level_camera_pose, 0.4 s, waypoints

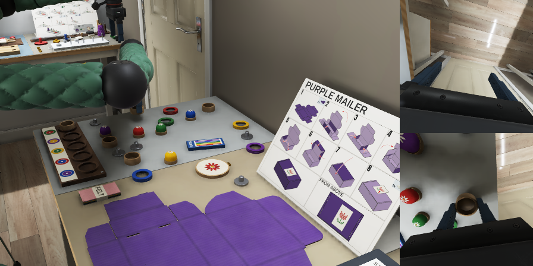R -242 595 1484, 0 100 0, -44 0 90, 48. L -363 415 1863, 0 100 0, -44 0 90, 110. Base. Camera 647, -1 43 90, 100 1 0
R440649621500600500456500590048 L409604716500600500456500590110 B500500500

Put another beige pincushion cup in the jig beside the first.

R410642595500600500456500590038
